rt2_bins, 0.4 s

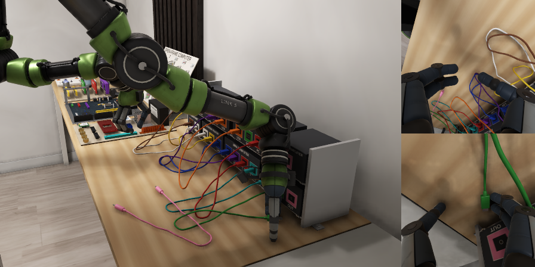R 580 -382 799, 4 -2 -100, 57 82 1, 83, tips 0 -51 145, 12 48 147, -12 51 147. L 383 109 896, 2 -2 -100, 87 49 0, 32, tips 0 25 130, 12 -24 131, -12 -24 131. Base. Camera 114 -978 1305, 39 85 -36, 91 -42 0

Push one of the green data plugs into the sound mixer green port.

0 119 118 127 128 128 128 167 128 142 115 128 114 115 128 113 115 128 128 128 128 128 128 190 128 128 128 128 128 128 128 128 128 128 128 128
